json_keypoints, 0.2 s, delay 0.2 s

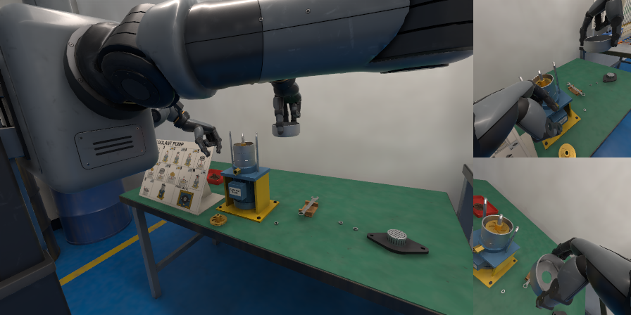R 523 -191 352, 0 -1 -100, 99 16 0, 78, tips 16 1 124, 28 95 125, 6 95 125, -13 42 57. L 435 46 274, -7 -40 -91, -98 20 -1, 12, tips 17 -26 124, 25 -66 125, 6 -44 75, -13 -40 67. Base. Camera -94 -499 456, 74 61 -27, 62 -78 -8
{"right": {"points": [523.1, -189.8, 471.9, 474.6, -198.4, 352.1, 571.2, -182.7, 351.8], "thumb": [16.3, 0.9, 124.3], "index": [28.0, 95.0, 125.3], "middle": [5.6, 95.5, 124.8], "ring": [-13.5, 42.2, 57.2]}, "left": {"points": [443.0, 95.1, 383.1, 418.8, 49.6, 273.5, 450.3, 43.3, 273.9], "thumb": [17.0, -26.3, 123.8], "index": [25.2, -65.8, 125.1], "middle": [5.6, -43.9, 74.9], "ring": [-13.1, -40.1, 66.7]}, "base": [0.0, 0.0, 0.000]}

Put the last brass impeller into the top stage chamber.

{"right": {"points": [542.1, -118.7, 485.9, 500.5, -124.7, 366.1, 582.8, -114.0, 365.8], "thumb": [18.3, 12.9, 125.3], "index": [28.1, 89.2, 126.2], "middle": [5.6, 90.0, 124.8], "ring": [-13.4, 42.7, 56.6]}, "left": {"points": [402.6, 101.3, 314.3, 395.9, 50.9, 204.4, 427.5, 56.6, 204.6], "thumb": [17.1, -26.4, 123.8], "index": [25.0, -65.7, 125.1], "middle": [5.6, -44.0, 74.2], "ring": [-13.3, -40.0, 66.1]}}
